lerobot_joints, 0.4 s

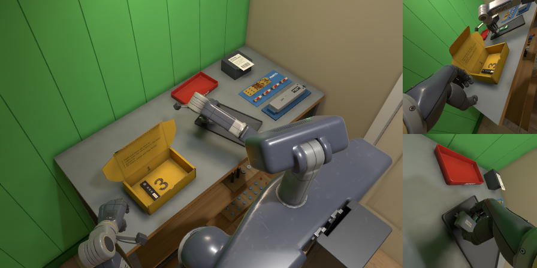R joints 16 53 -36 59 -10 -95 55, 625 -305 36, -16 -14 -98, 64 -77 1, 36, tips 15 22 124, 21 73 125, 4 73 125, -12 70 122, -28 70 109. L joints 78 38 -44 119 77 -97 -28, 400 269 175, 20 -17 -97, -73 63 -26, 30, tips 15 -24 124, 21 -70 126, 4 -69 125, -13 -71 122, -28 -72 109. Torso joints 550. Base. Camera -107 391 1147, 48 -42 -77, -67 -74 -1
{"right_j1.pos": 15.9, "right_j2.pos": 52.5, "right_j3.pos": -36.2, "right_j4.pos": 58.7, "right_j5.pos": -9.8, "right_j6.pos": -94.9, "right_j7.pos": 55.3, "right_grip.pos": 37, "right_thumb_x.pos": 15.1, "right_thumb_y.pos": 21.9, "right_thumb_z.pos": 124.0, "right_index_x.pos": 21.0, "right_index_y.pos": 72.6, "right_index_z.pos": 125.2, "right_middle_x.pos": 3.7, "right_middle_y.pos": 72.6, "right_middle_z.pos": 125.1, "right_ring_x.pos": -12.5, "right_ring_y.pos": 70.3, "right_ring_z.pos": 121.5, "right_little_x.pos": -28.0, "right_little_y.pos": 70.2, "right_little_z.pos": 109.5, "left_j1.pos": 77.8, "left_j2.pos": 37.9, "left_j3.pos": -43.9, "left_j4.pos": 119.3, "left_j5.pos": 77.1, "left_j6.pos": -97.2, "left_j7.pos": -27.6, "left_grip.pos": 32, "left_thumb_x.pos": 15.5, "left_thumb_y.pos": -24.4, "left_thumb_z.pos": 123.8, "left_index_x.pos": 20.9, "left_index_y.pos": -70.1, "left_index_z.pos": 125.5, "left_middle_x.pos": 3.8, "left_middle_y.pos": -69.5, "left_middle_z.pos": 125.0, "left_ring_x.pos": -12.7, "left_ring_y.pos": -70.5, "left_ring_z.pos": 121.8, "left_little_x.pos": -27.6, "left_little_y.pos": -72.3, "left_little_z.pos": 109.2, "t1.pos": 550.5, "forward.pos": 0.0, "left.pos": 0.0, "turn_left.pos": 0.0}

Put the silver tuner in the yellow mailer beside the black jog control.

{"right_j1.pos": 16.5, "right_j2.pos": 55.7, "right_j3.pos": -36.8, "right_j4.pos": 60.9, "right_j5.pos": -7.9, "right_j6.pos": -99.0, "right_j7.pos": 53.6, "right_grip.pos": 22, "right_thumb_x.pos": 14.9, "right_thumb_y.pos": 33.2, "right_thumb_z.pos": 122.0, "right_index_x.pos": 20.9, "right_index_y.pos": 66.4, "right_index_z.pos": 124.0, "right_middle_x.pos": 3.8, "right_middle_y.pos": 68.3, "right_middle_z.pos": 123.9, "right_ring_x.pos": -12.4, "right_ring_y.pos": 69.5, "right_ring_z.pos": 121.5, "right_little_x.pos": -28.0, "right_little_y.pos": 70.0, "right_little_z.pos": 109.5, "left_j1.pos": 77.8, "left_j2.pos": 37.9, "left_j3.pos": -43.9, "left_j4.pos": 119.3, "left_j5.pos": 77.1, "left_j6.pos": -97.2, "left_j7.pos": -27.6, "left_grip.pos": 31, "left_thumb_x.pos": 15.5, "left_thumb_y.pos": -24.2, "left_thumb_z.pos": 123.8, "left_index_x.pos": 20.7, "left_index_y.pos": -70.4, "left_index_z.pos": 125.1, "left_middle_x.pos": 3.8, "left_middle_y.pos": -69.5, "left_middle_z.pos": 124.9, "left_ring_x.pos": -12.8, "left_ring_y.pos": -70.6, "left_ring_z.pos": 121.8, "left_little_x.pos": -27.7, "left_little_y.pos": -72.4, "left_little_z.pos": 109.1, "t1.pos": 550.6, "forward.pos": 0.0, "left.pos": -0.2, "turn_left.pos": 0.0}
